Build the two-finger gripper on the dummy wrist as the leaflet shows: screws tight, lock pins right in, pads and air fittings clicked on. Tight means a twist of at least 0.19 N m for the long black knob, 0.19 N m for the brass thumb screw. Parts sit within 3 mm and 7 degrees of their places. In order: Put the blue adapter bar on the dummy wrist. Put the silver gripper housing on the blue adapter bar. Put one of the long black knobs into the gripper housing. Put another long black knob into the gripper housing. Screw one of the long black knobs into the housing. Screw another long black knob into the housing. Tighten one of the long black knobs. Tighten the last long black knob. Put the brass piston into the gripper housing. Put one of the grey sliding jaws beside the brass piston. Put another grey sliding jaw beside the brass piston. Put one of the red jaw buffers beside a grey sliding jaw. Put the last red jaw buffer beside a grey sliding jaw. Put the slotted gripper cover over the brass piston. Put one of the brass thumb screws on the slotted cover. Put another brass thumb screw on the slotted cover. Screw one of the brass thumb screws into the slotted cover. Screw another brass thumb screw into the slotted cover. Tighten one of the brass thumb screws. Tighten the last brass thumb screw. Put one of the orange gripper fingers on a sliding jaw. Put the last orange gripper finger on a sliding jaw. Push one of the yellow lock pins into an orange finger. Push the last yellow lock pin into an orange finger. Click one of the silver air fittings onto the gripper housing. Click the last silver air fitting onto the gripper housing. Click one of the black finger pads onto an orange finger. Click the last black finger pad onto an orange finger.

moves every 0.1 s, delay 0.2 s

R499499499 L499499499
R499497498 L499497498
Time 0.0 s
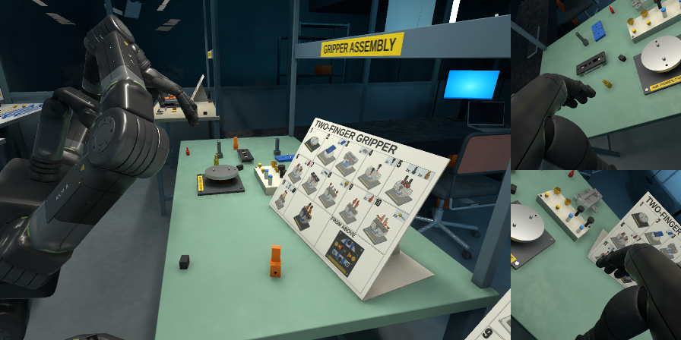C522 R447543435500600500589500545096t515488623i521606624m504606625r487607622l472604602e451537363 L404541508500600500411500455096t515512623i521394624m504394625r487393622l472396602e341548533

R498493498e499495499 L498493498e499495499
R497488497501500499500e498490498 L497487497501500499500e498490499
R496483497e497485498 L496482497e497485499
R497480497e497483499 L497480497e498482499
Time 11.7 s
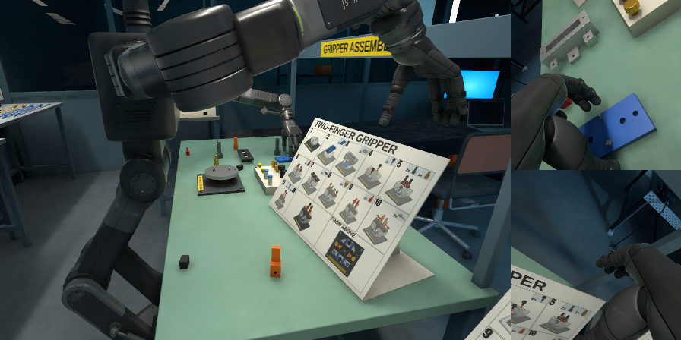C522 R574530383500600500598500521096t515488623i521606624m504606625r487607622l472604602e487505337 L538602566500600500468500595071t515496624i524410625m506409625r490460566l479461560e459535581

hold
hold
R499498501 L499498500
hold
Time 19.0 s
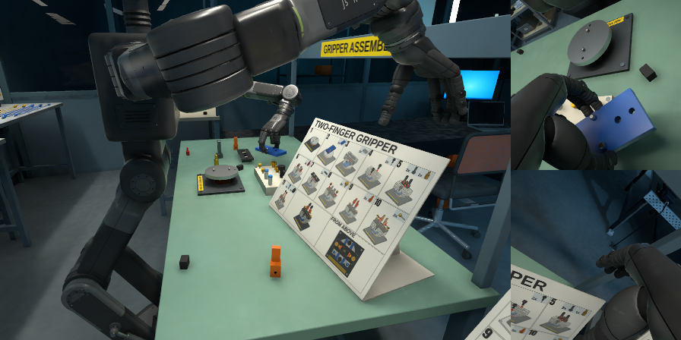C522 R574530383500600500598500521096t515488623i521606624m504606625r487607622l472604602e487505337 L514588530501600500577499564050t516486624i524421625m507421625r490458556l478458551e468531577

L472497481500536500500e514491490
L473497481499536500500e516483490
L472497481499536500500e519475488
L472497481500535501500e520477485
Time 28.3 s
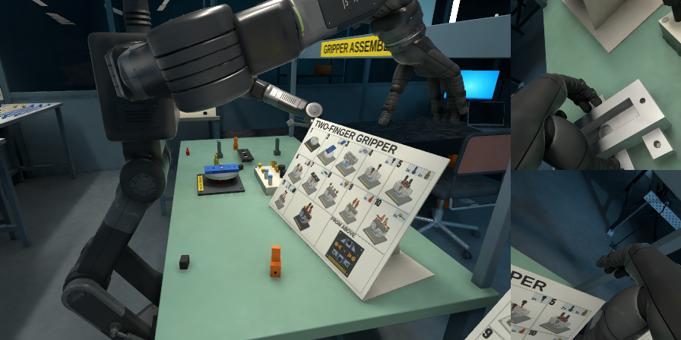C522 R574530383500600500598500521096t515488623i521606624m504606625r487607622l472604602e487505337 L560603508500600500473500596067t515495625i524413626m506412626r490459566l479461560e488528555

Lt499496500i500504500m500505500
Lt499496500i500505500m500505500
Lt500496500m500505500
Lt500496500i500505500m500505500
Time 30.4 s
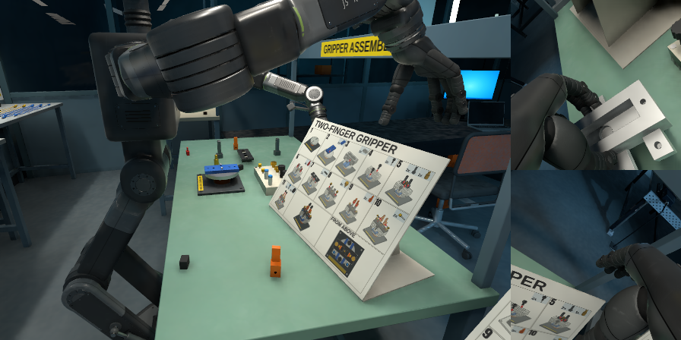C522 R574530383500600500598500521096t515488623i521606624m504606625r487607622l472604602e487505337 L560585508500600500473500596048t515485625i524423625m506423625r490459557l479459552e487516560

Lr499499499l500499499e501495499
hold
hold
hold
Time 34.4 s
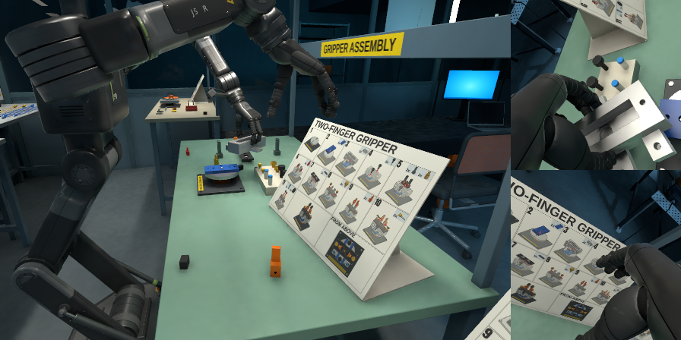C522 R524530400500600500598500521096t515488623i521606624m504606625r487607622l472604602e437505355 L493574512500600501421500561048t515485625i524423625m506422625r490457556l478458551e433473567

L480498487500481500500e501526522
L473499481501472500500t504465490i498518496m500517495e506539521
L468499477500467500500
L468501477500465499500
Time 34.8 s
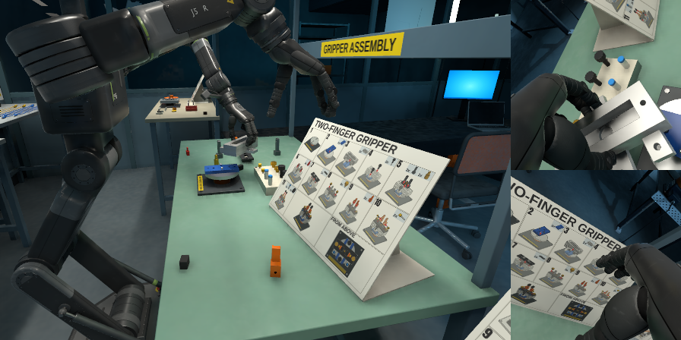C522 R524530401500600500598500521096t515488623i521606624m504606625r487607622l472604602e437505355 L487575508499600501410499544048t515485624i524423625m506422625r490457556l478458551e432477572

L470506479500467500500
L473511481501469500500
L480516487501476500500
L487518492500484500500e514530480
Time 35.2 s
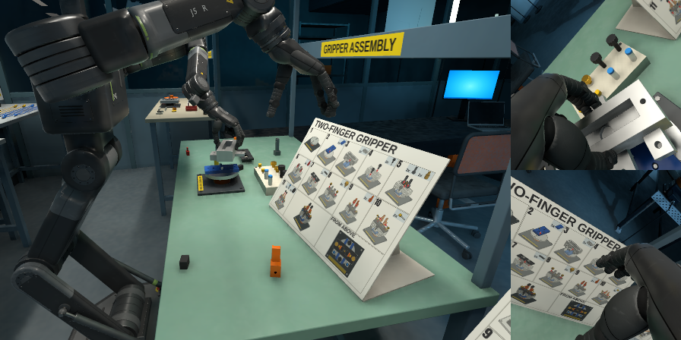C522 R524530400500600500598500521096t515488623i521606624m504606625r487607622l472604602e437505355 L474578499500600501400500495048t516485625i524423625m507422625r490457556l478458551e441490566

L494512498500491500500e507526495
Re499502500 L497504501e503514499
Le501501498
hold
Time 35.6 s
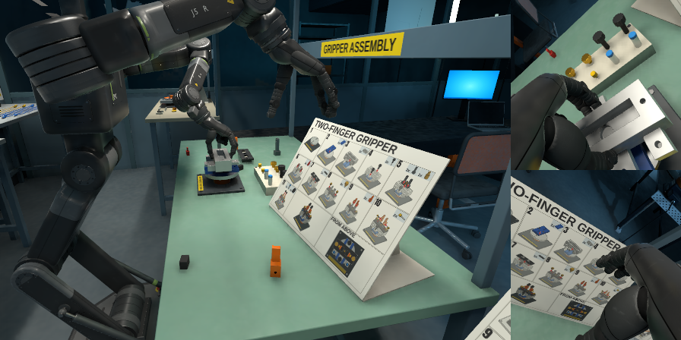C522 R524530401500600500598500521096t515488623i521606624m504606625r487607622l472604602e437505355 L471584496500600501402500479048t516485625i524422625m507422625r490457556l478458551e445499561

hold
hold
hold
L498496502500501501500
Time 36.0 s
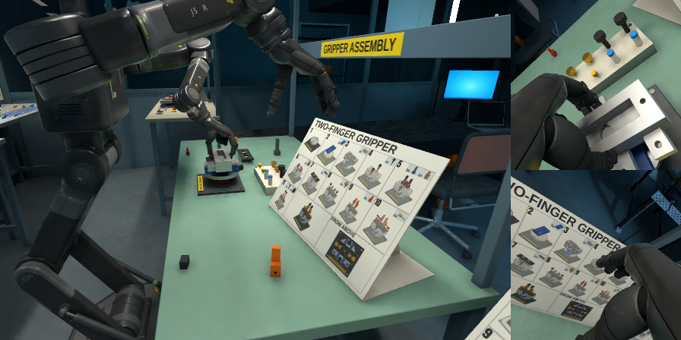C522 R524530400500600500598500521096t515488623i521606624m504606625r487607622l472604602e437504355 L471584496500600501402500479048t516485625i524422625m507422625r490457556l478458551e445499561

L498497502500502501500
L498498502
L498499501
L498500501
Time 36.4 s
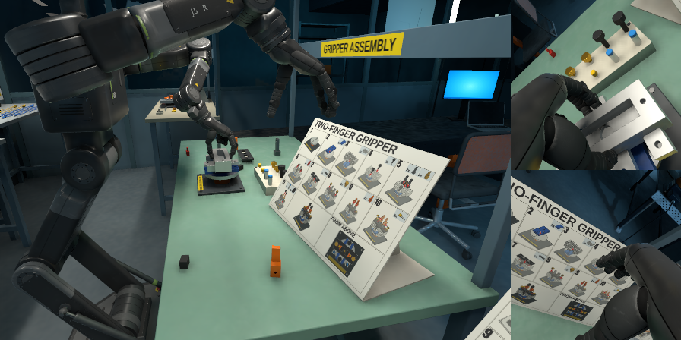C522 R524530401500600500598500521096t515488623i521606624m504606625r487607622l472604602e437504355 L471584497499600501402499481048t516485625i524422625m507422625r490457556l478458551e445499562

L499501501
L499502501
L499502501t501465490m499517496
L499501500
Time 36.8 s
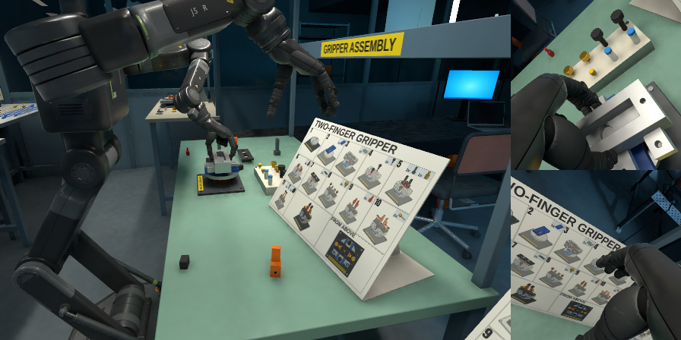C522 R524530401500600500598500521096t515488623i521606624m504606625r487607622l472604602e437504355 L471585497499600501402499481048t516485625i524422625m507422625r490457556l478458551e445500562

Re500501500 L499500501e500509502
Re500501500 Le500508502
hold
hold
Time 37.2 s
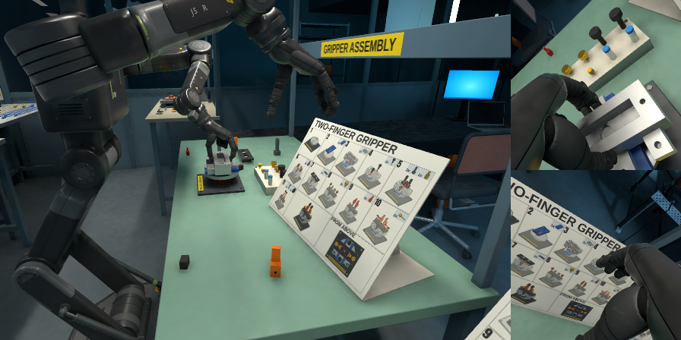C522 R524530400500600500598500521096t515488623i521606624m504606625r487607622l472604602e437504355 L471587497499600502402499481048t515485624i524423625m506422626r490457556l478458551e445502562

hold
L499501501500499500500t501473494i499513498m500513497
Lt500491499i500505499m500504499
Lt500501500i500499500m500499500
Li500498500m500499500
Lt500501500i500498500m500498500
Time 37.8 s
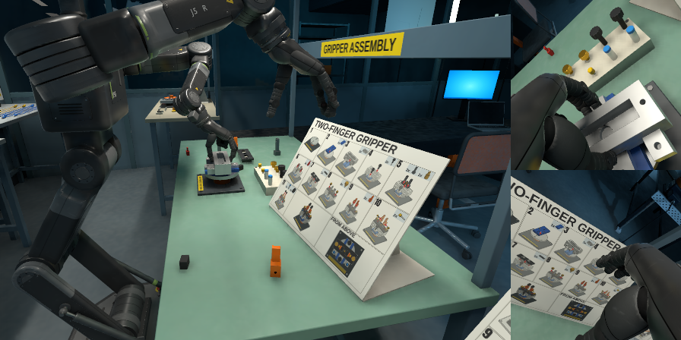C522 R524530401500600500598500521096t515488623i521606624m504606625r487607622l472604602e437504355 L471587497500600502402500480049t515487624i524422625m506422626r490457556l478458551e445503562

Lt500501500i500498500m500498500
Lt500505500i500495500m500494500r500501501l500501501
Lt500509500i500491500m500492500r501503503l501502504
Lt500505500i500494500m500494500r500502506l500501503
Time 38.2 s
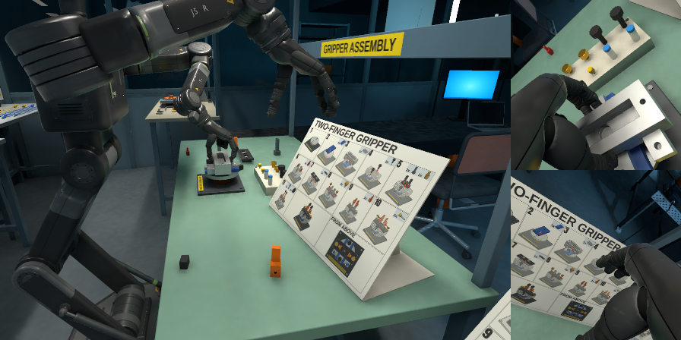C522 R524530401500600500598500521096t515488623i521606624m504606625r487607622l472604602e438504355 L471587497499600502402499480053t515489624i524420625m506420626r490457556l478458551e445503562

Lr500501504l501502505
L499497501t500498500r500500503l500500503
L499490501r500500502l500500503
L499483501r500500502l500500502
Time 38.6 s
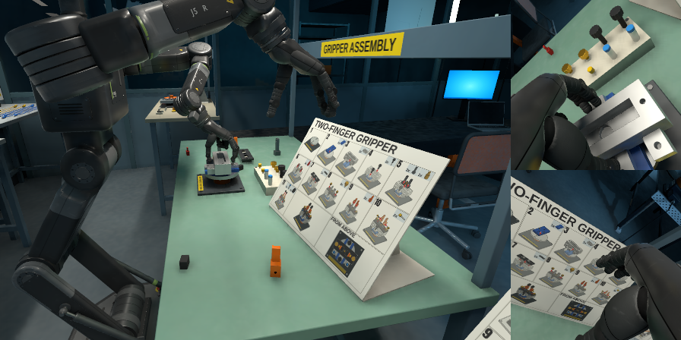C522 R524530401500600500598500521096t515488623i521606624m504606625r487607622l472604602e437504355 L471587497499600502402499480067t515495625i524413625m506413626r490460561l478460555e445503562

L499485501r500500502
L498492501r500500502
Lr500500502l501500501
L499499500r500500502
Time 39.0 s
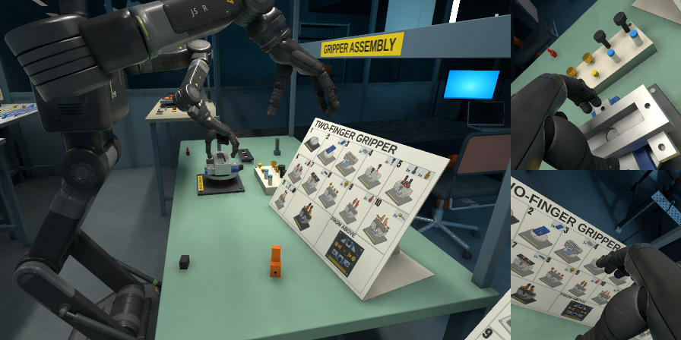C522 R524530401500600500598500521096t515488623i521606624m504606625r487607622l472604602e437504355 L471583497499600502402499480066t515494625i524413625m506413626r490460563l478460558e444501563

hold
Li500499500m500501499
Lt500504501i498495501m499512496
Lt500511500i495488500m498531482l500501500
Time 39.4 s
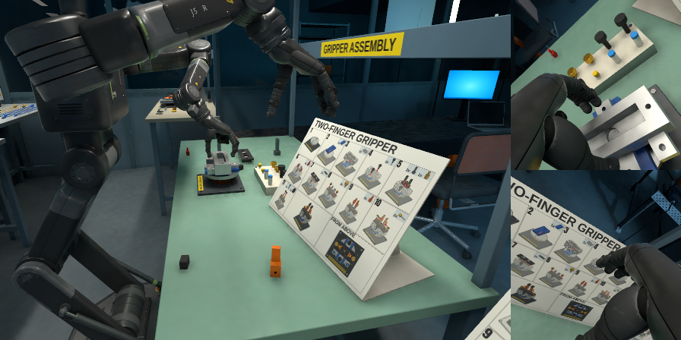C522 R524530401500600500598500521096t515488623i521606624m504606625r487607622l472604602e437504355 L471583497499600502402499480066t515493625i524413625m506413626r490460566l479460559e444501563

Lt500516499i494485499m499538464
Lt500514498i494488498m501529460l500501501
Li496494498m501513471
Lm501504487
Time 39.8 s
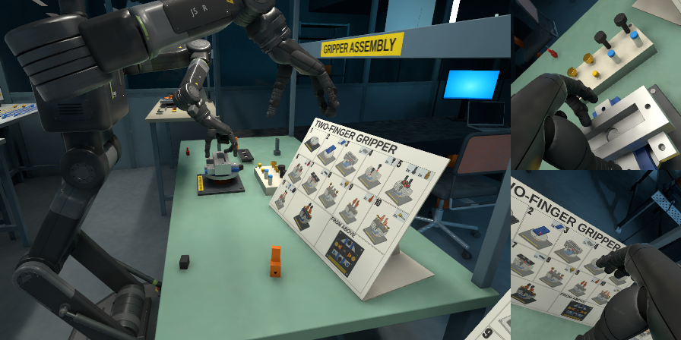C522 R524530401500600500598500521096t515488623i521606624m504606625r487607622l472604602e437504355 L471583497499600502402499480066t515504625i519401626m505444607r490460566l479461559e444501563

Lm501502493
Lm500500495
L504495501
L513489500e499491500
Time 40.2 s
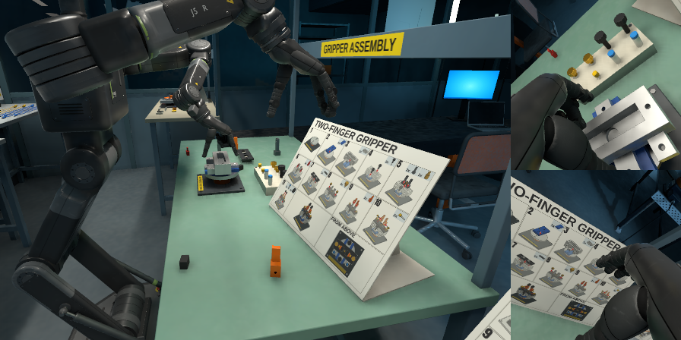C522 R524530401500600500598500521096t515488623i521606624m504606625r487607622l472604602e437504355 L471583497499600502402499480069t515512623i516398625m506457578r490460566l479461560e444501563

L528485499t500495501i499505500e500489496
L542487497t500490501i499511500e501492495
L553491496499500500500t500488501e503498492
L558497496t500487500i500505499e505505488
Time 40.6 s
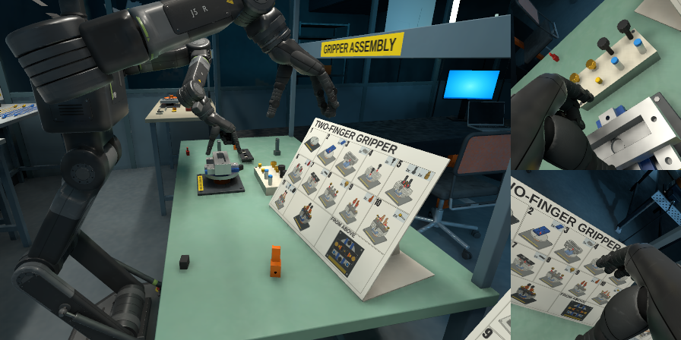C522 R524530401500600500598500521096t515488623i521606624m504606625r487607622l472604602e438505355 L476580497499600502402499480067t515511623i515400626m506456574r490460566l479461560e444498563

L560497496499500499500t500488500i500506499e507506482
L561501496t500488500i500511500e508511478
L557506496t500488500i500511500e508517476
L554511497499499499500t500489500i500511500e509522472
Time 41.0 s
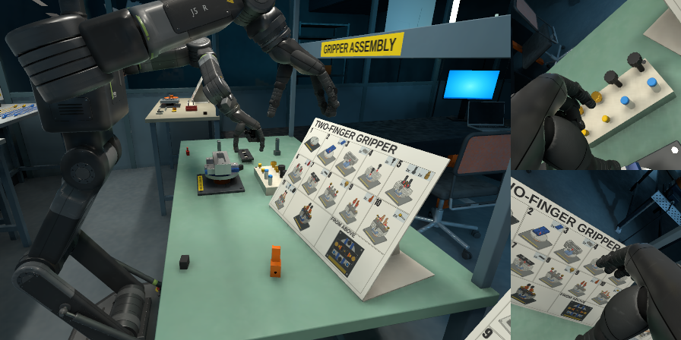C522 R524530401500600500598500521096t515488623i521606624m504606625r487607622l472604602e438504355 L499578495498600501402499480046t515495624i515411626m506456574r490460566l479461560e446499558

L544518498i501508499m500500499r500500499l500500499e507524472
L530522499t500502500i500502500m501500500r500499500l501500500
L515521499t500499500i500501500r500499500
L504512500t501491499i501510499m500500499r500500499l500500499
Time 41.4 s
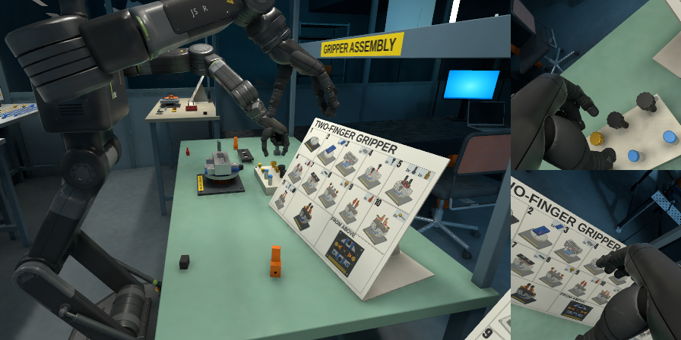C522 R524530400500600500598500521096t515488623i521606624m504606625r487607622l472604602e437505355 L520582494498600500402498479026t515482624i515425625m506456574r490460566l479461560e449506548

Lt500498500i500501500m500500501r500501500l500499500
Lt500493499i500506499m499500500
L498499501500500499500t499503500i499495500m500500501r500500501l500500501
Li500497500
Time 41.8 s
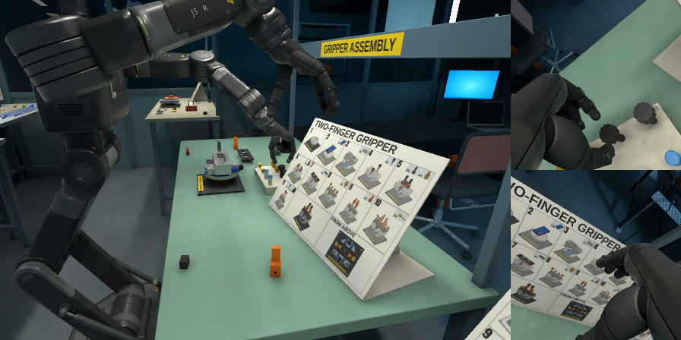C522 R524530401500600500598500521096t515488623i521606624m504606625r487607622l472604602e437504355 L524587493499600500402499479019t516477624i516431625m506456573r490460565l479461559e450511544

hold
L499500501
L499506501
L499512500t500497500i499501500
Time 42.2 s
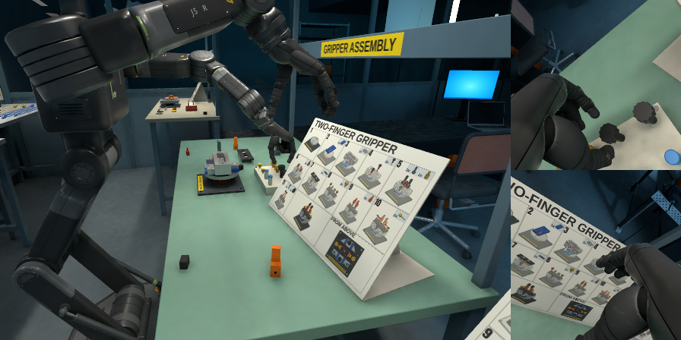C522 R524530401500600500598500521096t515488623i521606624m504606625r487607622l472604602e437504355 L524587494500600500402500479023t515480624i515426625m506456574r490460566l479461560e450511545

L499514500t500496500i499503500
L499510500
L499505501t500500501i500500501
Lt500496500i501504500m500500499r500500499l500500499
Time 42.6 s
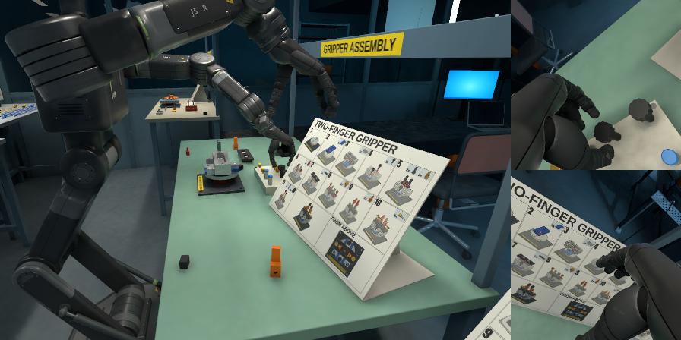C522 R524530401500600500598500521096t515488623i521606624m504606625r487607622l472604602e437504355 L524591493500600500402500479021t515478624i515427625m506456574r490460566l478461560e450514544

L499499501t500499500i500502500m499500500r500499500
Lt500496499i500504499m499500500
Lt501493499i501507499m500500499r500500498l501500499
Lt500496500i500504500m500500501r500501500l501500501
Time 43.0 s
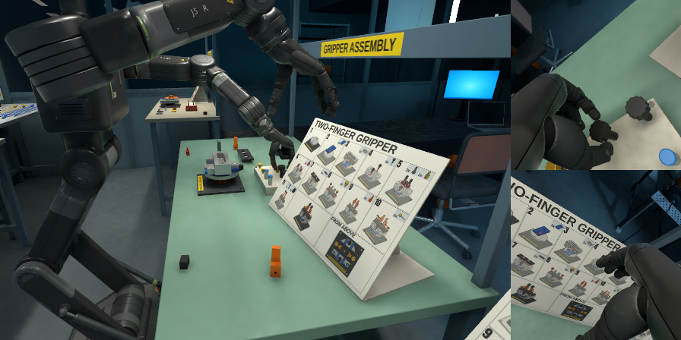C522 R524530401500600500598500521096t515488623i521606624m504606625r487607622l472604602e437504355 L525593493500600500402500479016t515475624i515430625m506457574r490460566l478461559e450515543

hold
Lt500499500m500500501r500500501
Lt501493498i501507498m500500498r500499498l500500498
Lt501488496i502512496m500500497r500500497
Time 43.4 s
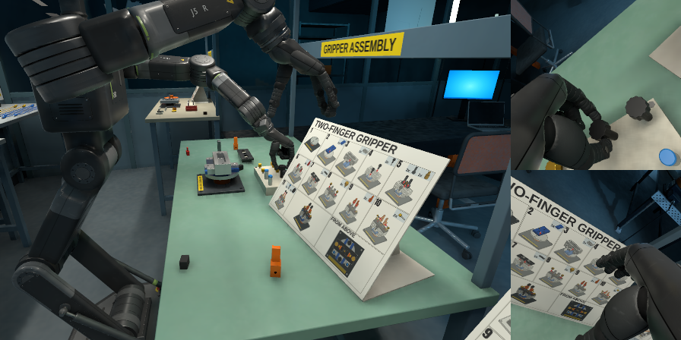C522 R524530401500600500598500521096t515488623i521606624m504606625r487607622l472604602e437504355 L525593493500600500402500479012t515472624i515433625m506457574r490460566l479461560e450515543

Lm500500497r500500497l501500497
Lt501487497i502512497m500500497r500500497l501500497
L499496501i501512497m500500497r500500497
L499493501m500500497r500500497l500500498
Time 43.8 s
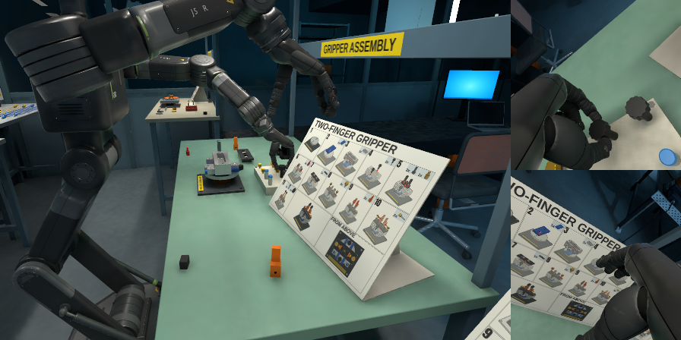C522 R524530401500600500598500521096t515488623i521606624m504606625r487607622l472604602e437504355 L525593493500600500402500479010t515471624i516435624m506457572r490460563l479461558e450515543

L499488501m500500497r500500497l500500498
L499484501
L499479501m500500497r500499497l500499498
L498477501e500485502
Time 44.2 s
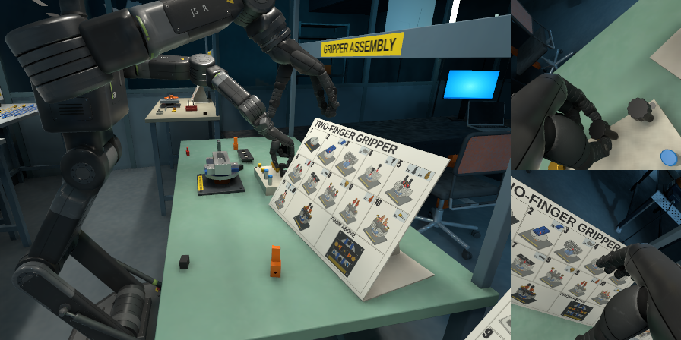C522 R524530401500600500598500521096t515488623i521606624m504606625r487607622l472604602e437504355 L525591493500600500402500479009t515470624i515434625m506457568r491460560l479461555e450514544

L498483500m500500497l500499498e500488500
hold
Lm500499498r499499499l500499499
hold
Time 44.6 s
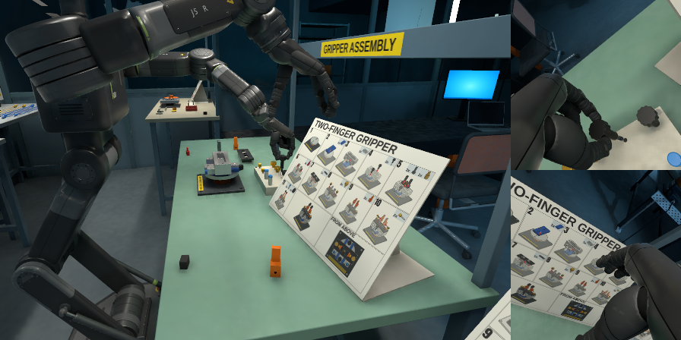C522 R524530401500600500598500521096t515488623i521606624m504606625r487607622l472604602e437505355 L525584493500600500402500479009t515470624i515434625m506457565r491459557l479460552e450509545

hold
L495487501500499500500m500499500r500498499l500499499
L489476501
L476466502500497499500
L463466502500495499500e494472518
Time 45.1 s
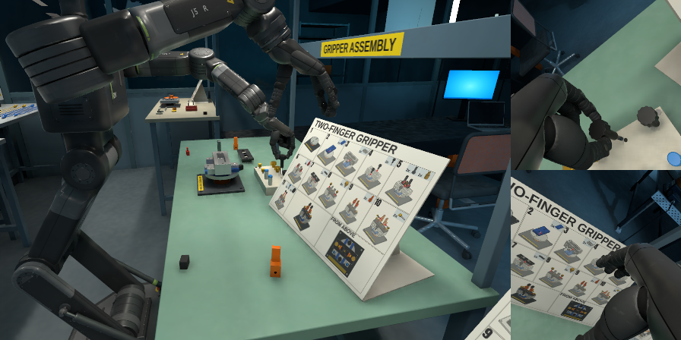C522 R524530401500600500598500521096t515488623i521606624m504606625r487607622l472604602e437505355 L524583493500600500402500479010t515470624i515434625m506456563r490458556l478459551e450508545

L451469502499494500500e492468519
L445475503499494501500
L441479503500494501500
L440483503500494500500
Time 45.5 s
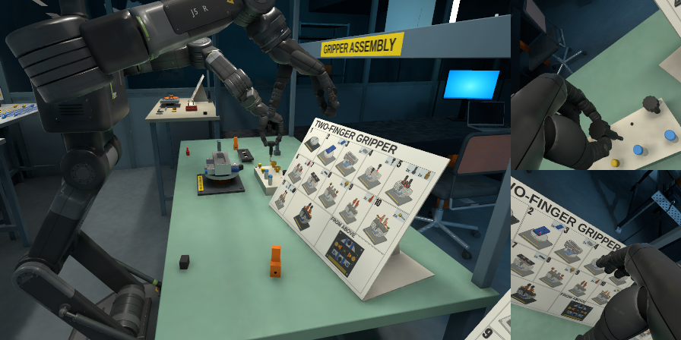C522 R524530401500600500598500521096t515488623i521606624m504606625r487607622l472604602e437505355 L512570493501600499404501474010t515470624i515434625m506455563r490457556l478458551e447498552

L439485502500494500500e493483509
L439488502500494501500e494483505
L438493502500494501500e496486501
L440500503500494501500e500496497
